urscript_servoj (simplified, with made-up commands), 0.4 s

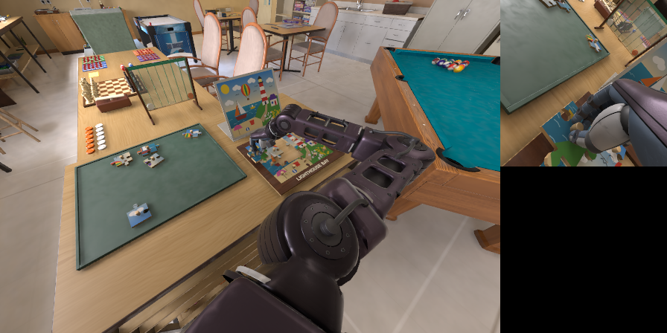R joints 105 121 -107 116 76 -53 8, 297 -492 74, 0 0 -100, 98 -18 0, 5, tips 13 29 105, 20 48 105, 6 46 106, -9 34 51, -18 33 47. Torso joints 590. Base. Head -60 48. Camera 88 -72 510, 34 -58 -74, -87 -50 0
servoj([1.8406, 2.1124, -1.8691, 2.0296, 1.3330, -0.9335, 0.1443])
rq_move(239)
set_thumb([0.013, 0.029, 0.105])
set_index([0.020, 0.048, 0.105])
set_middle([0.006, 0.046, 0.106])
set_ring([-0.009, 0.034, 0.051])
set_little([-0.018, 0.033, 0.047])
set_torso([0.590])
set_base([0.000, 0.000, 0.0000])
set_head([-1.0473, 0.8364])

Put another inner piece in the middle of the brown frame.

servoj([1.8611, 2.2442, -1.7941, 1.7308, 1.5980, -0.9850, -0.3456])
rq_move(255)
set_thumb([0.013, 0.035, 0.103])
set_index([0.019, 0.045, 0.105])
set_middle([0.005, 0.043, 0.104])
set_base([0.000, 0.000, -0.0003])
